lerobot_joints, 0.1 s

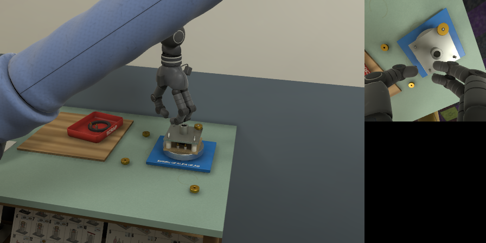R joints 16 126 -24 123 -67 25 -99, 432 -673 130, 0 -2 -100, -83 -56 1, 29, tips 0 -26 158, 15 24 160, -15 25 160. Torso joints 494. Base. Camera -600 -508 620, 89 -17 -43, -17 -98 4
{"j1.pos": 15.8, "j2.pos": 126.0, "j3.pos": -23.7, "j4.pos": 122.6, "j5.pos": -66.9, "j6.pos": 25.1, "j7.pos": -98.9, "grip.pos": 19, "thumb_x.pos": 0.0, "thumb_y.pos": -26.3, "thumb_z.pos": 158.5, "index_x.pos": 15.2, "index_y.pos": 24.4, "index_z.pos": 159.8, "middle_x.pos": -15.2, "middle_y.pos": 25.0, "middle_z.pos": 159.7, "t1.pos": 494.0, "forward.pos": 0.0, "left.pos": 0.0, "turn_left.pos": 0.0}

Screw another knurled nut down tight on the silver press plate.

{"j1.pos": 16.2, "j2.pos": 124.8, "j3.pos": -21.5, "j4.pos": 129.4, "j5.pos": -66.6, "j6.pos": 23.4, "j7.pos": -91.8, "grip.pos": 19, "thumb_x.pos": 0.0, "thumb_y.pos": -26.6, "thumb_z.pos": 158.2, "index_x.pos": 15.2, "index_y.pos": 24.3, "index_z.pos": 159.8, "middle_x.pos": -15.2, "middle_y.pos": 24.3, "middle_z.pos": 159.5, "t1.pos": 493.9, "forward.pos": 0.0, "left.pos": 0.0, "turn_left.pos": 0.0}
